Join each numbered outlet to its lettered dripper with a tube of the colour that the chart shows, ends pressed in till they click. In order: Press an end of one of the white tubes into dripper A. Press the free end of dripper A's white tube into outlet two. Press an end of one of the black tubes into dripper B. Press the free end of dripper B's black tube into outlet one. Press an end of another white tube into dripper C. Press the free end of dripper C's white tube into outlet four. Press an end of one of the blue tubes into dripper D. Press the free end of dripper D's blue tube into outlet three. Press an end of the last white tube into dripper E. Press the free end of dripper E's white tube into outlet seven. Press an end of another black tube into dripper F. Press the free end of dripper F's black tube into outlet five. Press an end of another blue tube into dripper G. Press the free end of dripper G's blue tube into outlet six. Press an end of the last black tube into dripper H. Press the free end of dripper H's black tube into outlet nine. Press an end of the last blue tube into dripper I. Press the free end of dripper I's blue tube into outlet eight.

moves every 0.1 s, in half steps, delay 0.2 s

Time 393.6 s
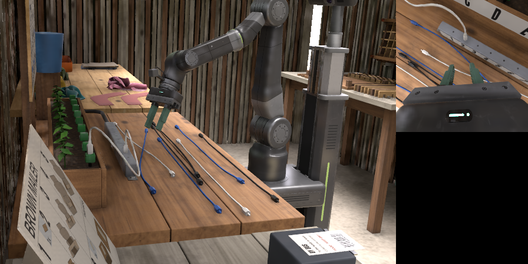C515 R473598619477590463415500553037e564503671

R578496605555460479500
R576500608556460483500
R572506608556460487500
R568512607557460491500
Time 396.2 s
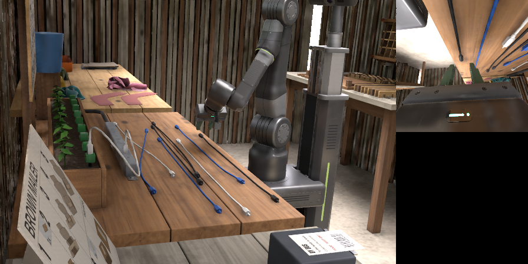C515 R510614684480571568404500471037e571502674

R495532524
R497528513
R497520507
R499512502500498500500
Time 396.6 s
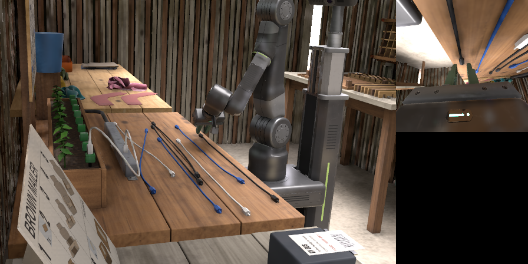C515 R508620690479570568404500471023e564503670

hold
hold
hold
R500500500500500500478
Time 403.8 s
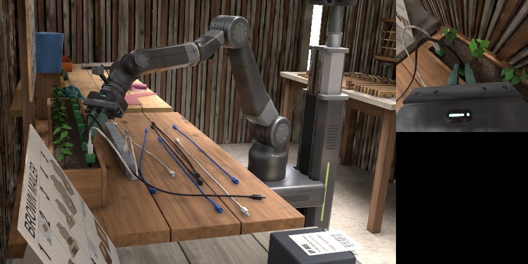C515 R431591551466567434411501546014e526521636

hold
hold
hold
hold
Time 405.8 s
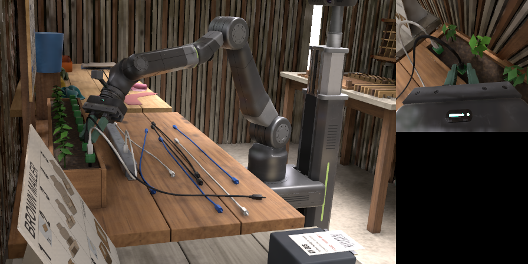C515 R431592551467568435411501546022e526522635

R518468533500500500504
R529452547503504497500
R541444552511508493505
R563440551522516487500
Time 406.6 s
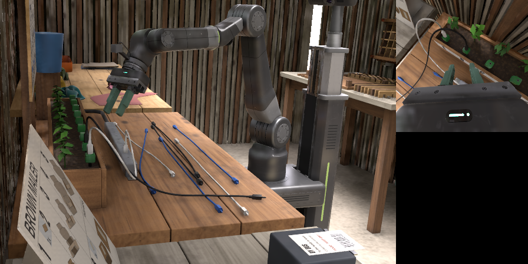C515 R453573567469585459422501562036e544511646

R616466514531528472500
R620474505528528471500
R622482496528528469500
R624494488525528465500
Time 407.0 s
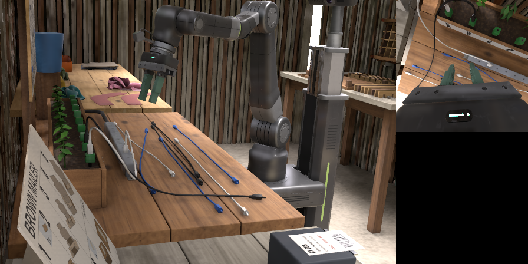C515 R474567569479596480434501575036e552508646

R625506479524526464500
R621518472522526464500
R617528463520528462500
R607542457518528461500
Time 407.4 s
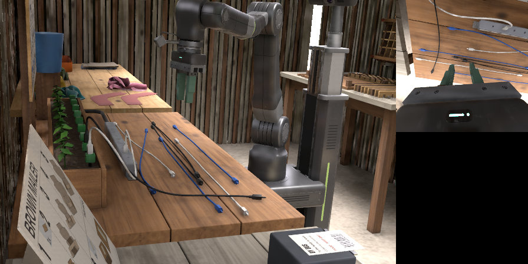C515 R500568565501600500451501587036e555510640

R597556451518528461500
R586570447515526460500
R574578446511528458500
R562586447509528459500
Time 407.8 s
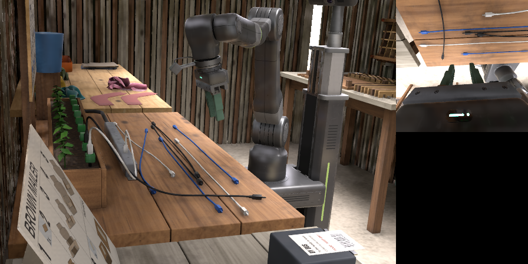C515 R523581553533594509472500596036e553515628

R551592447507528459500
R541592454505526460500
R532586462502524463500
R524574472501520469500
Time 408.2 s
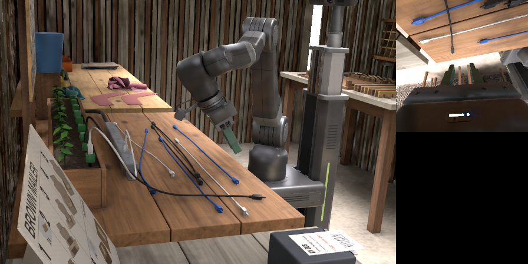C515 R532598544557582506489500599036e547524617

R518562481501516477500
R512544491499510486500
R508526498
R504512501
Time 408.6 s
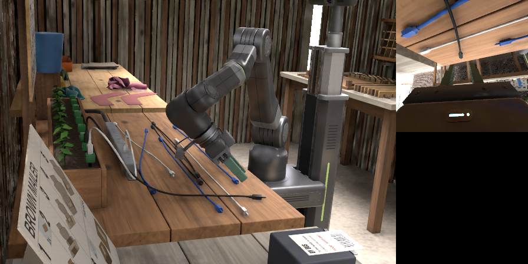C515 R536611539570571500500500600036e542530611

hold
hold
hold
R515504503500500500486
R531510501
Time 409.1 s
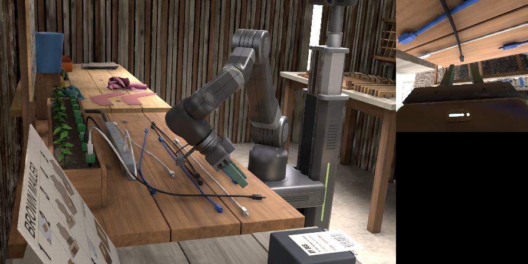C515 R536613539571571499501501600036e542530610

R539520501
R537528502
R529532501500502500500
R517528502
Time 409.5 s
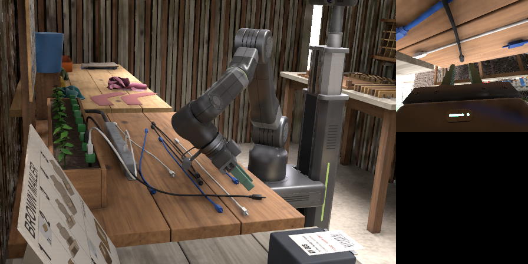C515 R542617539571571499501500600022e544530609

R509518502
R504510501
hold
hold
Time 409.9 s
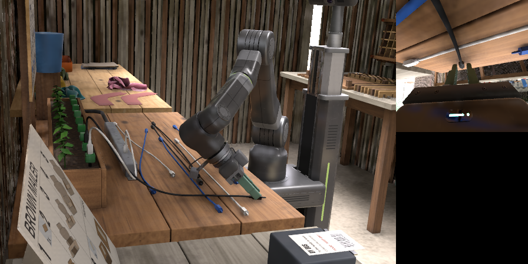C515 R546622539571571499502500600022e545531608

R500498502500500500478
hold
hold
hold
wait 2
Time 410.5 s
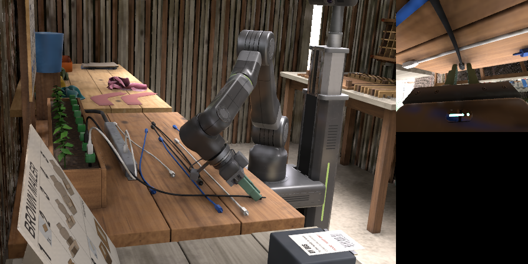C515 R546622539571570499502500600014e545531608

hold
hold
R499478506501498504500
R497456515500496508500
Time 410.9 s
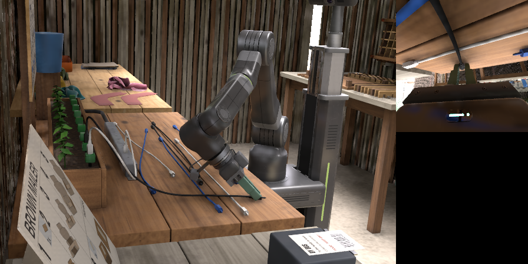C515 R546622539571570499502500600014e545531608

R491440533498490519500
R481438552499484531500
R467438571497480542500
R454442587496478546500
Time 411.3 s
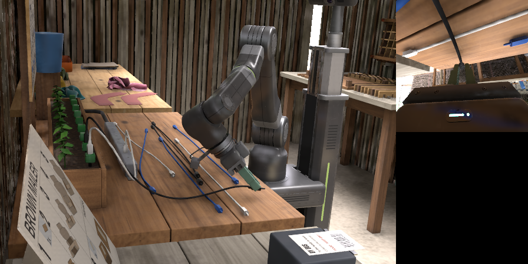C515 R543612545561579503495500600014e550523616

R442450596493478549500
R431460594491478549500
R422468590490476547500
R413476586489476548500
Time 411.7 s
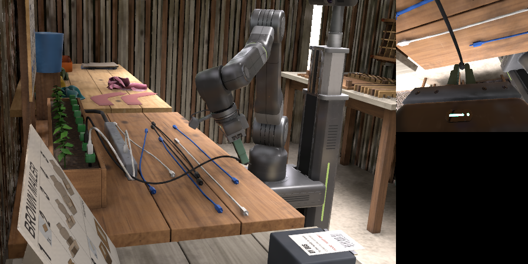C515 R533602561534594505481501598014e558511636

R406482579487478548500
R399488571484478547500
R391494562482476545500
R386498555480476546500
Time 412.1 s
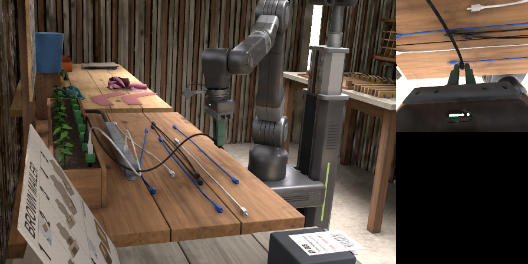C515 R512597580496600497463501593014e563505653

R383502544478478546500
R380506532475478545500
R379510520473476543500
R379516510473476541500
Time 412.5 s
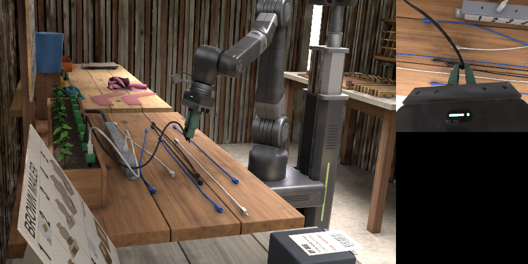C515 R491597589470594481449501586014e564504662

R386520496472478537500
R398522485473482533500
R420524482482490521500
R438524482
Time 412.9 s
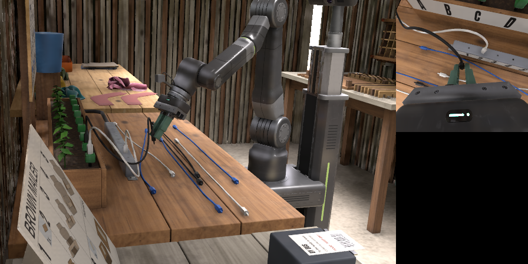C515 R464601589451574455434501575014e556505658

R459520483499500502500
R478514487
R492506494
hold
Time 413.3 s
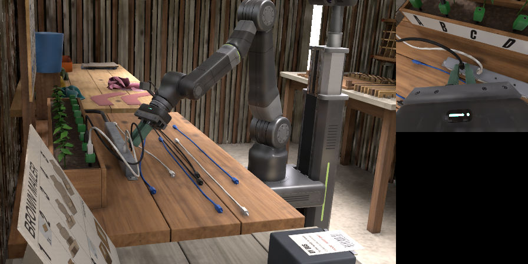C515 R455605585449571452432501574014e547508651

hold
hold
hold
hold
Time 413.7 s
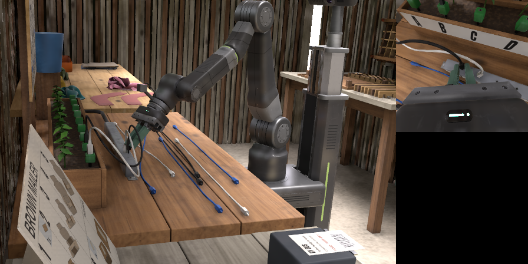C515 R454606585448571452433501574014e547508651

R500506500499500502500
R500514500
R500518500
R500518502
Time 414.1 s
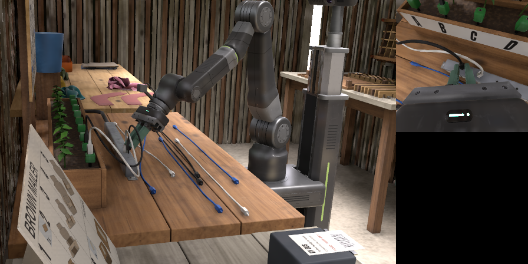C515 R454607584448570452433501574014e546509650

R500516502
R500518502
R500522500
R500522500
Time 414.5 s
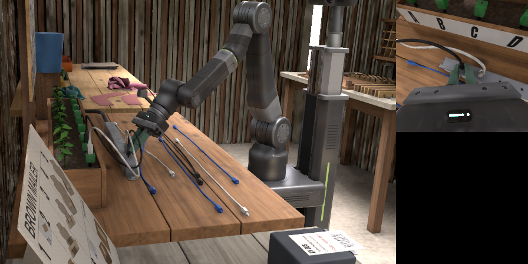C515 R454610584448570451432501574014e545509649

R500520500
hold
hold
R500510502503500497514
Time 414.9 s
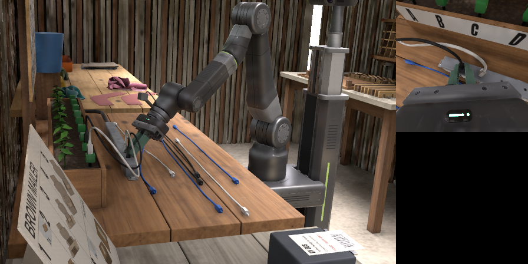C515 R454612584447569451432500574014e544510648

R500508502503500497508
R500506502
R500504502501500498513
R498500500
hold
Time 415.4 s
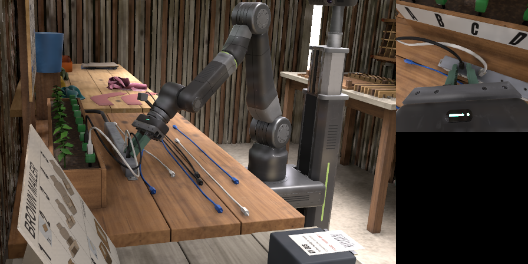C515 R454612585447570452432500574022e544510648

hold
R502496501
R512484509
R523470521
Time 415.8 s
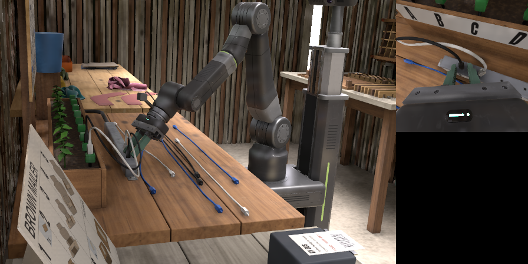C515 R454612585448571452433500574027e544510648

R536454533503496497500
R544444539508490492505
R555438543519482483500
R564434545529472475510
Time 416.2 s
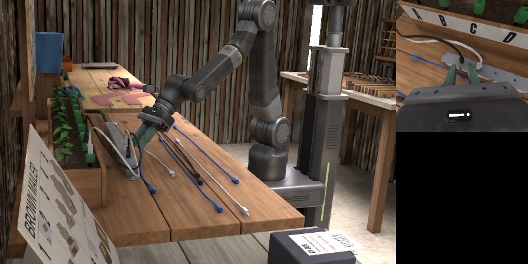C515 R461604591451573452430500572027e553506657

R571428549536466469500
R575424557540464470500
R577426564543464472500
R576430571546464475500
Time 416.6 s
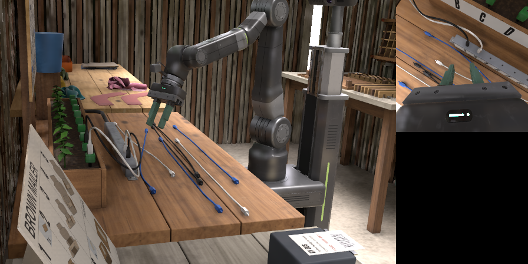C515 R477587603480592467414499551037e563503667

R572440582548462478500
R569456593549462480500
R557486604550464484500
R540518612551464488500
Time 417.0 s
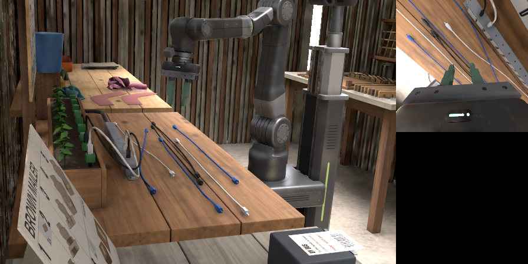C515 R491577618497600493404500529037e568502672

R521550608552464492500
R502570598552464496500
R489584587553464500500
R481588576552464502500
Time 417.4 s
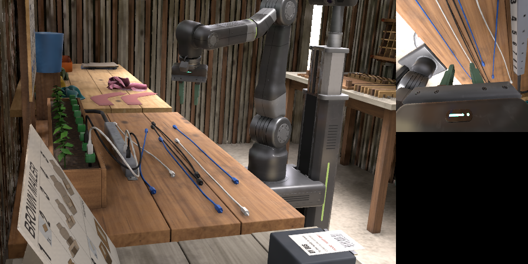C515 R496585640500596529400499503037e569502672

R477586567548464505500
R474580557545466508500
R479568544537472510500
R483556531527478508500
